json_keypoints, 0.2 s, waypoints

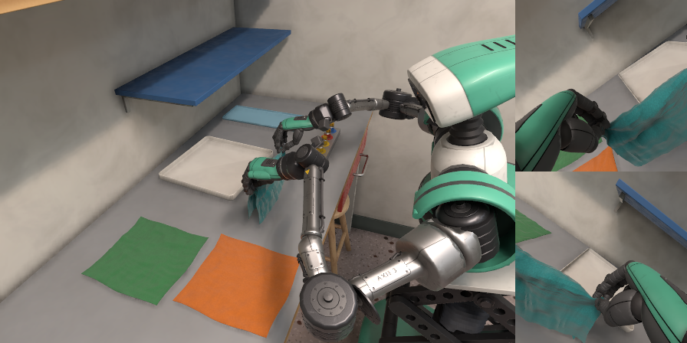R 560 -116 166, 31 11 -94, 95 6 32, 0, tips 15 48 121, 21 56 125, 5 56 124, -12 52 122, -28 54 110. L 558 90 166, 33 -11 -94, -94 8 -34, 0, tips 16 -56 117, 23 -57 124, 5 -55 124, -13 -53 122, -28 -54 109. Base. Camera 217 816 760, 35 -75 -56, -92 -39 -5
{"right": {"points": [522.7, -129.6, 279.0, 550.6, -116.7, 162.6, 569.6, -115.6, 168.9], "thumb": [14.5, 47.9, 120.6], "index": [21.4, 56.1, 125.1], "middle": [5.1, 55.7, 123.7], "ring": [-12.3, 51.6, 121.7], "little": [-27.6, 53.8, 109.5]}, "left": {"points": [518.8, 103.2, 278.4, 548.8, 90.8, 162.5, 567.6, 89.2, 169.2], "thumb": [16.1, -55.8, 117.1], "index": [22.6, -56.6, 124.4], "middle": [4.7, -54.9, 124.0], "ring": [-12.7, -52.5, 121.8], "little": [-27.6, -54.4, 109.3]}, "base": [0.0, 0.0, 0.000]}

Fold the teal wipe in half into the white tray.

{"right": {"points": [526.4, -129.4, 286.8, 558.5, -116.8, 171.4, 577.1, -115.7, 178.5], "thumb": [22.7, 87.0, 90.6], "index": [19.0, 28.1, 109.8], "middle": [5.1, 43.4, 117.4], "ring": [-12.4, 52.0, 121.7], "little": [-27.5, 54.4, 109.5]}, "left": {"points": [522.4, 102.7, 286.2, 556.5, 89.9, 171.4, 575.0, 88.6, 178.8], "thumb": [22.8, -84.6, 94.0], "index": [19.1, -29.9, 110.1], "middle": [5.1, -42.7, 117.6], "ring": [-12.7, -52.4, 121.8], "little": [-27.5, -55.0, 109.4]}, "base": [0.1, 0.5, 0.000]}
